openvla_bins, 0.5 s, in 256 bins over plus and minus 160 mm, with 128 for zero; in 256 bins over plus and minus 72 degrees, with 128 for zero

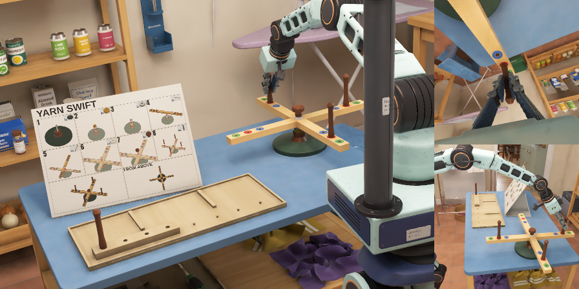R 170 -187 2144, -10 52 85, -95 20 -23, 13. Camera 1677, -9 -91 -40

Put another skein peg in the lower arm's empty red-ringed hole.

128 128 128 128 128 128 77
